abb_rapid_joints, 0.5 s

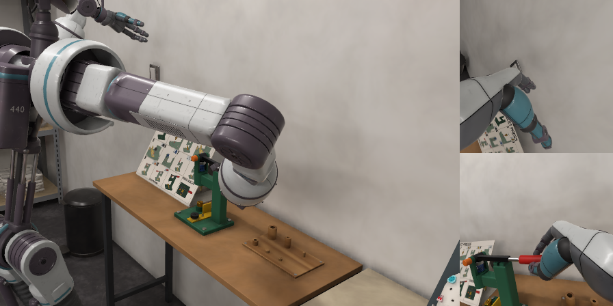R joints 75 95 -109 125 100 32 13, 510 -375 238, 53 63 -57, 84 -27 48, 7, tips 25 39 153, 26 77 155, 9 56 79. L joints 61 43 -4 106 61 -85 104, 757 336 644, 48 -84 -27, -71 -55 44, 119, tips 21 14 152, 30 -130 154, 6 -130 154. Torso joints 549. Base. Camera -735 -1159 837, 78 53 -33, 57 -82 5
T_ROB_R: MoveAbsJ [75.4,94.5,-108.8,124.8,99.8,32.0,12.9], vmax, fine, tool0;
T_ROB_R: g_MoveTo 7.2;
T_ROB_R: Set_thumb [24.6,39.1,152.7];
T_ROB_R: Set_index [25.5,77.1,154.6];
T_ROB_R: Set_middle [8.9,56.2,78.7];
T_ROB_L: MoveAbsJ [60.5,43.4,-3.6,106.2,60.9,-85.0,103.7], vmax, fine, tool0;
T_ROB_L: g_MoveTo 119.0;
T_ROB_L: Set_thumb [21.4,13.5,151.9];
T_ROB_L: Set_index [29.9,-129.6,153.6];
T_ROB_L: Set_middle [5.8,-130.1,154.5];
Set_torso [549.0];
Set_base [0.0,0.0,0.0];

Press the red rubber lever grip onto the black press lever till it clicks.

T_ROB_R: MoveAbsJ [75.2,93.7,-108.5,125.6,102.7,32.3,9.8], vmax, fine, tool0;
T_ROB_R: g_MoveTo 0.0;
T_ROB_R: Set_thumb [28.4,66.3,142.6];
T_ROB_R: Set_index [28.6,49.3,143.5];
T_ROB_R: Set_middle [8.9,56.2,78.6];
T_ROB_L: MoveAbsJ [60.4,43.4,-3.4,106.0,61.1,-84.9,103.5], vmax, fine, tool0;
T_ROB_L: Set_thumb [21.3,13.5,151.9];
T_ROB_L: Set_middle [5.8,-130.0,154.5];
Set_base [-0.2,0.0,0.0];
